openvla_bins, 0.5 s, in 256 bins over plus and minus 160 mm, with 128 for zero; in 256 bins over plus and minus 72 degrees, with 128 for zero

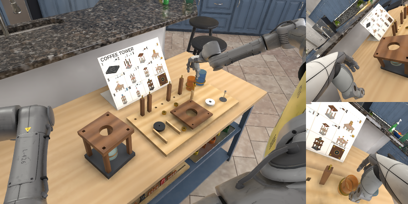R 233 -166 1293, -2 76 65, -39 -60 70, 46, tips 12 8 134, 17 94 135, 7 47 80, -11 44 71. L -360 135 710, -3 76 65, 28 63 -73, 60, tips 12 -13 134, 26 -89 135, 7 -89 135, -11 -44 71. Base. Camera 836, 2 -76 -65

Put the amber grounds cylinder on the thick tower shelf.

127 129 127 128 128 128 113 128 128 128 128 128 128 128 128 128 128 128 128 128 128 128 128 128 128 148 128 128 128 128 128 128 128 128 128 128 128 128 128 128 128
